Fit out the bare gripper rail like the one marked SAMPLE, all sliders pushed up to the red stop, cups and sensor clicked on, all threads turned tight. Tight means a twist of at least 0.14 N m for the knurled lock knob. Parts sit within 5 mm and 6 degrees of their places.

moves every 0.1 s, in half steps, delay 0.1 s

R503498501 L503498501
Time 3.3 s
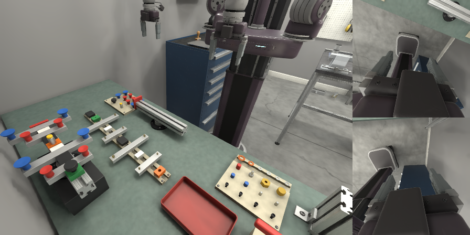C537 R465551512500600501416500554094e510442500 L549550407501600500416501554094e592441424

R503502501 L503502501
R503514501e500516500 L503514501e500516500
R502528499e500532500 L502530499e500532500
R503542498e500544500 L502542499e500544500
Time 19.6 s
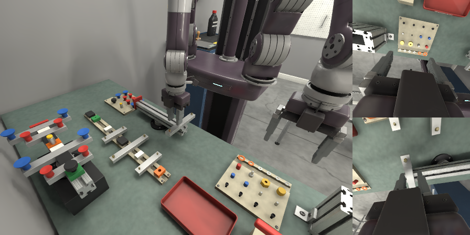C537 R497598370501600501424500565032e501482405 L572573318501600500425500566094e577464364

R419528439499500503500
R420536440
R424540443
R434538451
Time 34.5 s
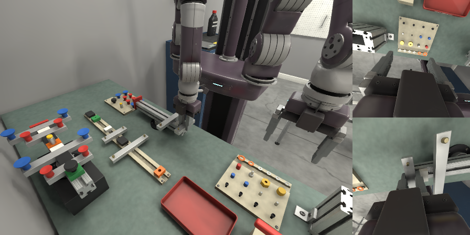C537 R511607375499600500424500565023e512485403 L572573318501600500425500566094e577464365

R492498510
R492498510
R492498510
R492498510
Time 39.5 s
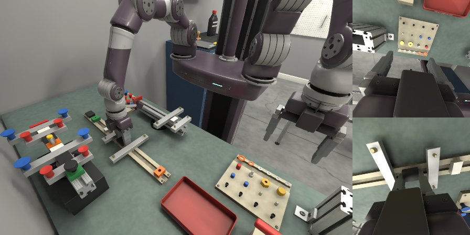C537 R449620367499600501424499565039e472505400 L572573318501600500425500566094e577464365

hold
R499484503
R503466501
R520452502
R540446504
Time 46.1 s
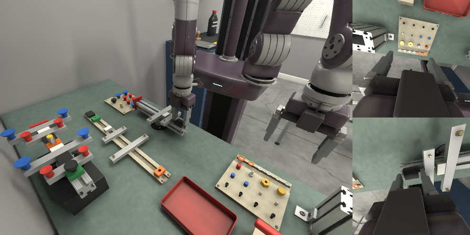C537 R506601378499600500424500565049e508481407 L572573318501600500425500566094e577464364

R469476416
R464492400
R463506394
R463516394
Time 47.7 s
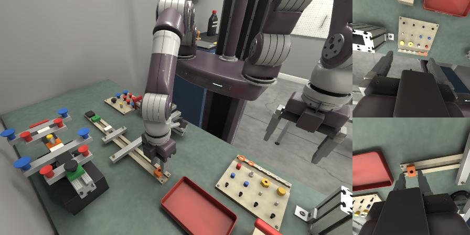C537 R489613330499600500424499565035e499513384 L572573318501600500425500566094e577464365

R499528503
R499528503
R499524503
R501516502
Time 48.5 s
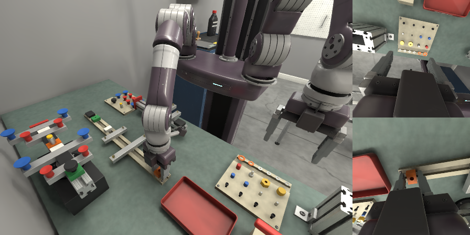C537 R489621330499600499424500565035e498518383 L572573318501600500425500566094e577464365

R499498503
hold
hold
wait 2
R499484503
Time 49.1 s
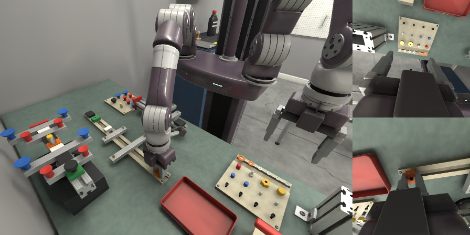C537 R489621330499600500424500565023e498518383 L572573318501600500425500566094e577464365

R501470506
R510460517
R522458533
R537458557
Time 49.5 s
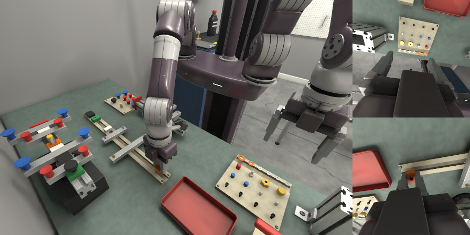C537 R491614334499600499424500565023e500510386 L572573318501600500425500566094e577464365

R547460575
R552466583
R554472587
R556478590
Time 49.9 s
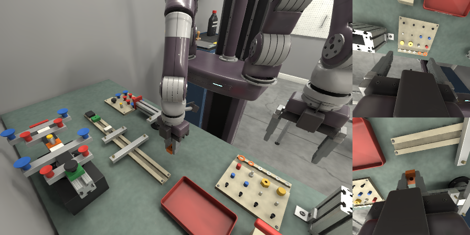C537 R502607350499600499424500565023e506495394 L572573318501600500425500566094e577464365

R555482588
R552488583
R548496576
R536504560
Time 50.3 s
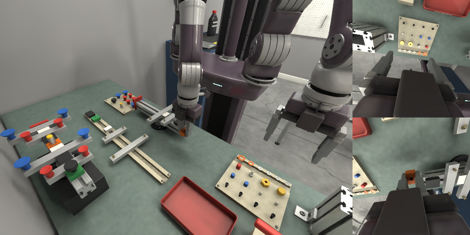C537 R513604366499600499424500565023e513486402 L572573318501600500425500566094e577464365

R523510542
R506510526
R492506519
hold
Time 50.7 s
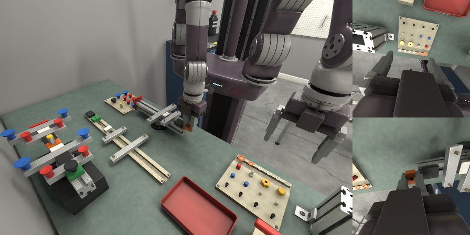C537 R515606373500600499424500565023e514486403 L572573318501600500425500566094e577464365

R496500505
hold
hold
hold
R497500507
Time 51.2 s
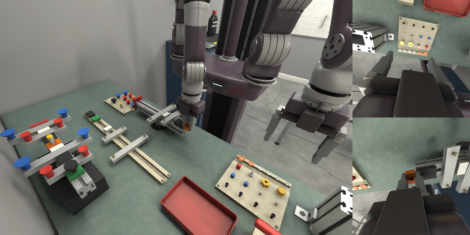C537 R515606373500600500424500565023e514486403 L572573318501600500425500566094e577464365

R493500509
R492502507
R496506505
R496506505
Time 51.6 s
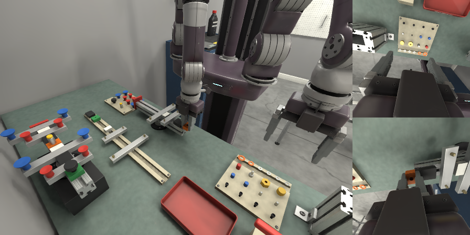C537 R514607374500600499424501565023e513486403 L572573318501600500425500566094e577464365

R495502503
hold
R494500501
R494500501
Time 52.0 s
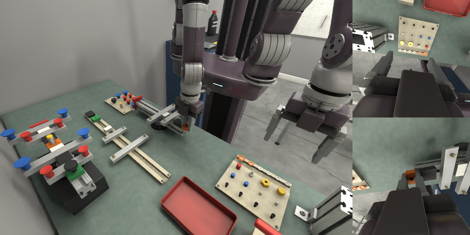C537 R514607374500600499424500564023e513486403 L572573318501600500425500566094e577464365

R496500500
R496500505
R495500508
R493500509
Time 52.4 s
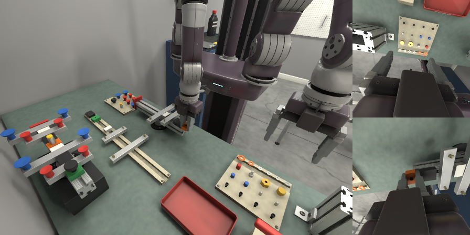C537 R513607374500600499424500565023e512486403 L572573318501600500425500566094e577464365

R492498510
R492498510
R493500509
R493500509
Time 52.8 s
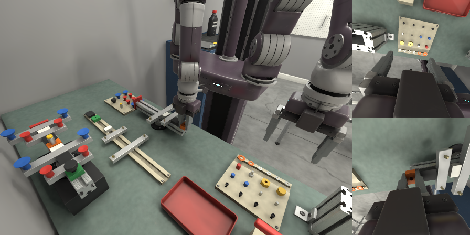C537 R511607375500600499424500565023e511485403 L572573318501600500425500566094e577464365

R492498510
R490498511
R492500510
R492500510
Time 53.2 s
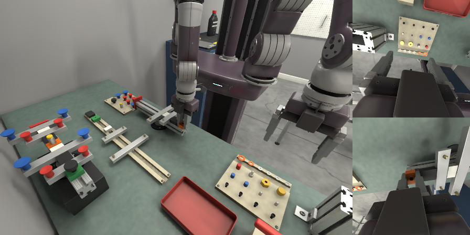C537 R510607377500600499424500565023e510485404 L572573318501600500425500566094e577464365

R492500510
R492500510
R492500510500502500510
R495500508500502500509
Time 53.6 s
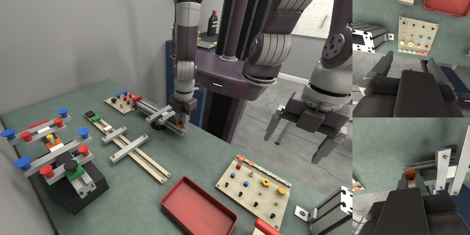C537 R508607378500600499424500565023e509485405 L572573318501600500425500566094e577464365

hold
hold
hold
hold
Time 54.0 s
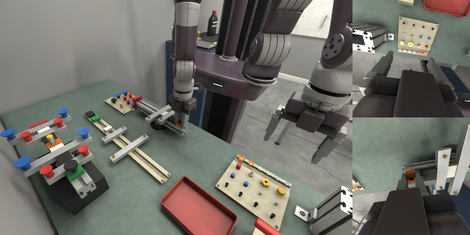C537 R508607379500600500424500565032e509485405 L572573318501600500425500566094e577464365

hold
hold
R498480501
R492462502
R468454505
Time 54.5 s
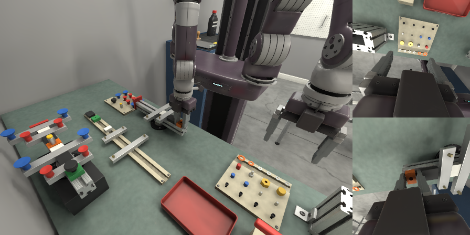C537 R508605379500600499424500565032e509482407 L572573318501600500425500566094e577464364

R437456507
R409470508
R392486506
R386500508
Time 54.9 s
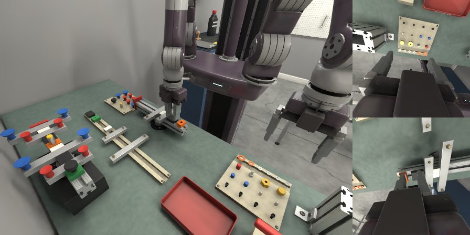C537 R493597380500600499424501565032e498478412 L572573318501600500425500566094e577464365

R384508509
R384514509501500502500
R384518509
R384522509
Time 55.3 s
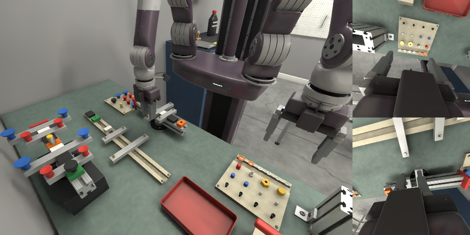C537 R469599381501600500424501565032e483482412 L572573318501600500425500566094e577464365

R386524508
R387528509
R389532508
R400534508
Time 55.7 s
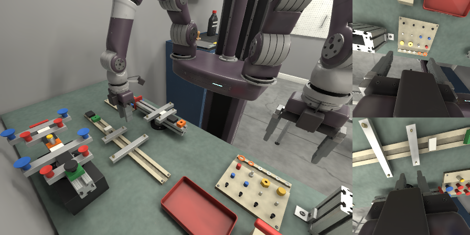C537 R445605383501600500424501565032e469491413 L572573318501600500425500566094e577464365

R416532508
R442524504
R464516503
R485508502
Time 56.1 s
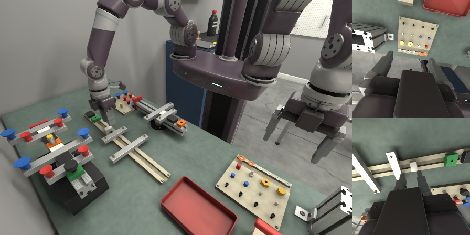C537 R429611384501600500424500565032e461499413 L572573318501600500425500566094e577464365

hold
hold
L501498502
R501500502
R498510501
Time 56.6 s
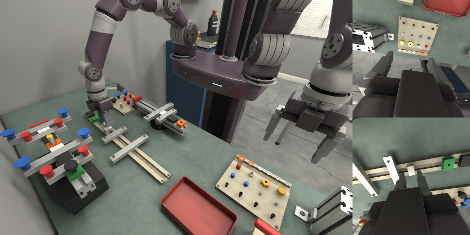C537 R428612384500600500424500565032e460500413 L572573318501600500425500566094e577464365

R498522501501500502500
R500528500
R501528502
R501524502
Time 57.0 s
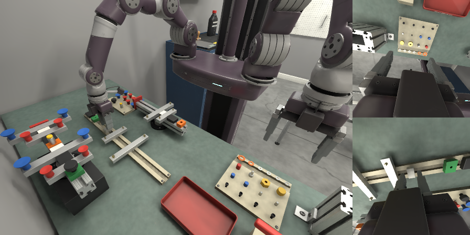C537 R428616384499600501424499565032e459503412 L572573318501600500425500566094e577464365

R501518502
R501510502
R501504502
hold
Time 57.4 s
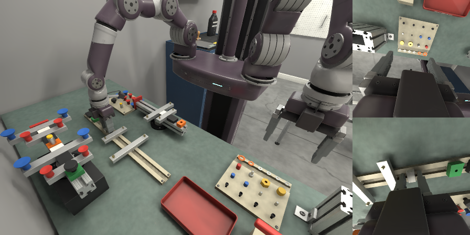C537 R428620384499600501424499565032e458506411 L572573318501600500425500566094e577464365

hold
R501500502500500500468
hold
R501498502
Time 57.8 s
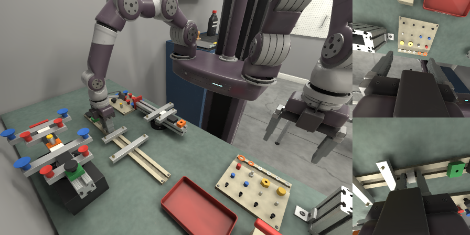C537 R428621384499600501424499565019e458506411 L572573318501600500425500566094e577464365

hold
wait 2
R501484502
R505468501
R523458500
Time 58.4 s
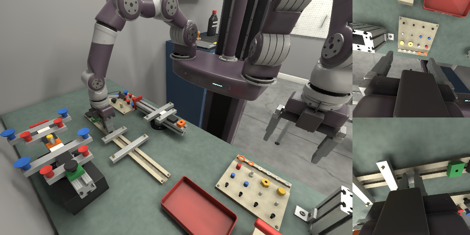C537 R428619384499600501424499565019e459504412 L572573318501600500425500566094e577464365

R546456496
R574454491
R594452490
R603456490
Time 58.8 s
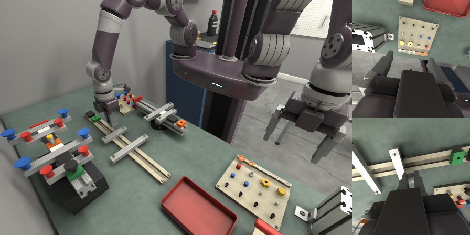C537 R439609382498600500424499565019e469493411 L572573318501600500425500566094e577464365

R607462488
R608466489
R609470488
R609474488e565466492 Le500502500
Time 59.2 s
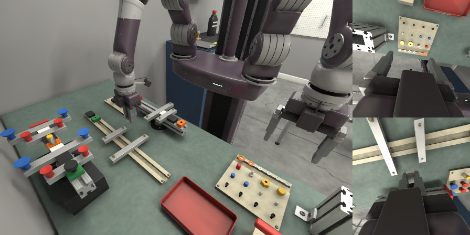C537 R462601379498600500424498565019e484484411 L572573318501600500425500566094e577464365

R610478490
R611482487
R612486489
R612492489
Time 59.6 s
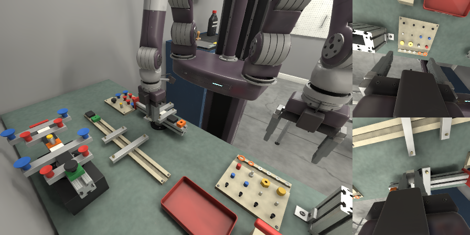C537 R485597376498600500424498565019e498479409 L572573318501600500425500566094e577464365

R612500489
R609512488
R601526489
R573538494
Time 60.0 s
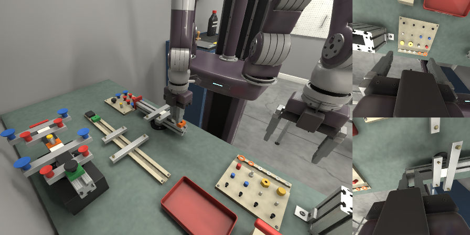C537 R505598373498600501424498565019e508479407 L572573318501600500425500566094e577464365

R543544498
R512532504
R493518511
hold
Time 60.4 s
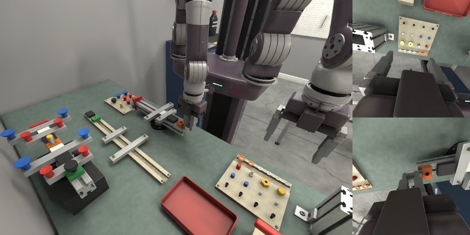C537 R515606373499600501424499565019e514486402 L572573318501600500425500566094e577464365

hold
hold
R499498503
R495500508
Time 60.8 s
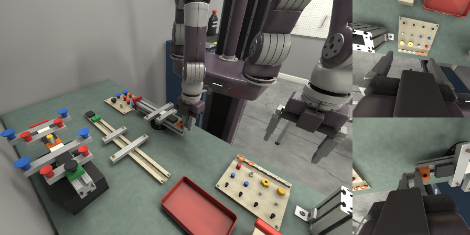C537 R515607373499600500424499565019e514486402 L572573318501600500425500566094e577464365

R492500510
R492502507
R496504505
R498504504
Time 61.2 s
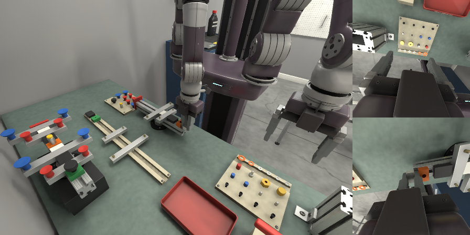C537 R513607374500600500424500565019e513486402 L572573318501600500425500566094e577464365

R497504502
hold
R496502500
hold
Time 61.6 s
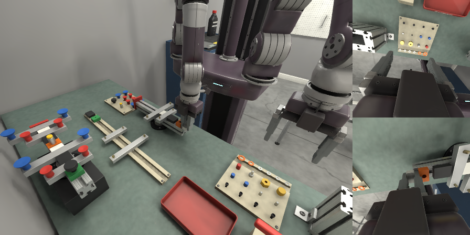C537 R513607374499600500424499565019e513486402 L572573318501600500425500566094e577464365

R496502500
R495502503
R494502506
R492502510
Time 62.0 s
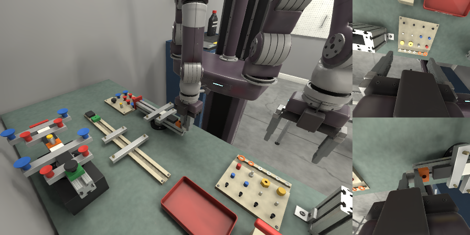C537 R513607374500600500424499565019e512486402 L573573318501600500425500566094e577464365

R490500511
R490500511
R492500510
R492500510
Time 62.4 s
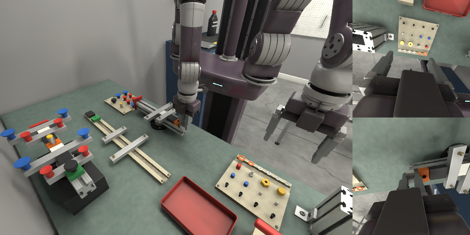C537 R511607376500600500424499565019e511485403 L572573318501600500425500566094e577464365

R490500511
R490500511
R492500510
R492500510
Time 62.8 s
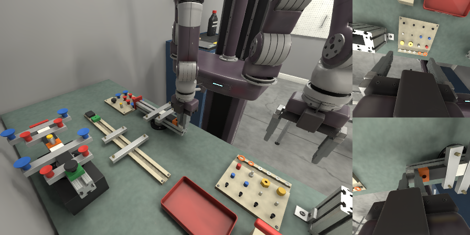C537 R509607377500600500424499565019e510485403 L572573318501600500425500566094e577464365

R492500510500500500510
hold
R498500504
hold
